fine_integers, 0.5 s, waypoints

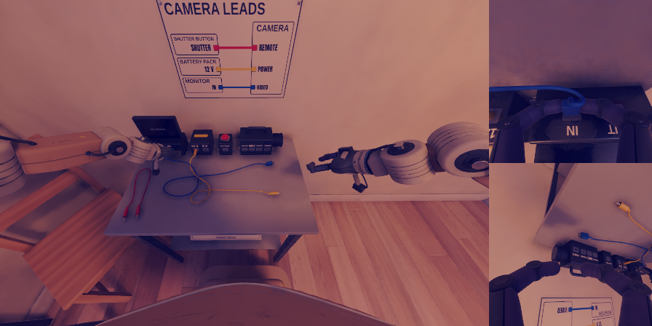R 450 -233 154, 61 36 -71, -51 86 0, 24, tips 0 -21 130, 0 20 130. L 605 329 29, 65 1 -76, -1 100 0, 15, tips 0 17 129, 0 -15 131. Base. Head 0 50. Camera 102 -1 564, 64 0 -77, 0 -100 0
44992,-23316,15421,-6272,22881,2574,2399,0,-2092,13001,0,1967,13035,60510,32940,2856,-118,24366,89,1495,0,1661,12930,0,-1493,13054,0,0,0,-17,8728

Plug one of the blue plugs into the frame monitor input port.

45045,-23314,15385,-6273,22892,2571,2388,0,-2089,13002,0,1958,13042,61582,32951,3120,-255,24321,112,59,0,-234,11768,0,1377,11043,16,4,-2,-21,8727
